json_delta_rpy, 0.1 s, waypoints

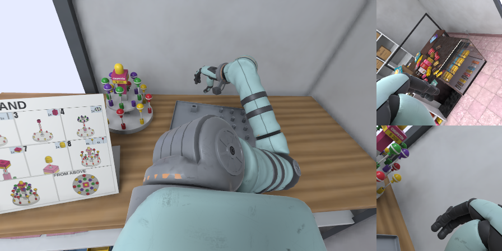R 14 -698 188, 18 -31 -93, 65 -67 35, 34, tips 12 16 104, 20 63 105, 5 62 106. L 414 292 456, 1 0 -100, -100 0 -1, 81, tips 13 10 103, 18 -89 104, 3 -90 105. Base. Head -85 44. Camera 42 -82 563, 1 -72 -69, -99 -9 9

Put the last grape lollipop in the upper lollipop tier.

{"right": {"position": {"x": -96.1, "y": -7.5, "z": -17.4}, "rotation": {"roll": 0.7, "pitch": -0.9, "yaw": -0.6}, "grip": 0.43, "thumb": {"thumb_x": 0.1, "thumb_y": -0.2, "thumb_z": 0.0}, "index": {"index_x": 0.0, "index_y": 0.1, "index_z": 0.0}, "middle": {"middle_x": -0.1, "middle_y": -0.9, "middle_z": -0.1}}, "left": {"position": {"x": 0.0, "y": -0.1, "z": 0.1}, "rotation": {"roll": -0.1, "pitch": 0.4, "yaw": 0.0}}, "base": {"forward": 0.0, "left": 0.1, "turn_left": 0.0}, "head": {"pan": 0.5, "tilt": -0.1}}
